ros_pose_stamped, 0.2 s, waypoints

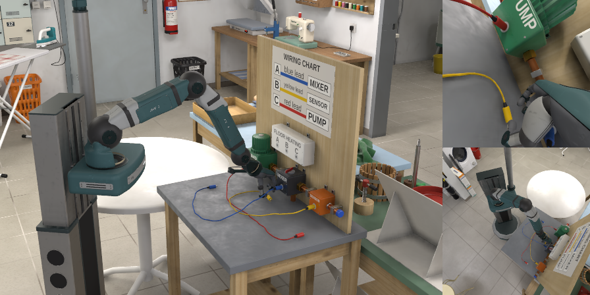R 586 377 841, 28 -11 -95, 57 82 7, 21, tips 17 22 106, 17 72 107, 7 43 74. Base. Camera 738 -1739 1857, -15 92 -36, 99 16 -1
pose: {position: {x: 0.5859, y: 0.3767, z: 0.8411}, orientation: {x: 0.299, y: 0.942, z: -0.011, w: 0.152}}
gripper: {position: 0.0211}
thumb: {thumb_x: 0.0167, thumb_y: 0.0216, thumb_z: 0.1064}
index: {index_x: 0.0166, index_y: 0.0721, index_z: 0.1074}
middle: {middle_x: 0.0066, middle_y: 0.0434, middle_z: 0.0744}
base: {forward: 0.0000, left: 0.0000, turn_left: 0.000}

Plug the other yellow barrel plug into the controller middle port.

pose: {position: {x: 0.5848, y: 0.3776, z: 0.8349}, orientation: {x: 0.299, y: 0.942, z: -0.012, w: 0.152}}
gripper: {position: 0.0204}
thumb: {thumb_x: 0.0167, thumb_y: 0.0221, thumb_z: 0.1072}
index: {index_x: 0.0165, index_y: 0.0719, index_z: 0.1074}
middle: {middle_x: 0.0066, middle_y: 0.0434, middle_z: 0.0746}
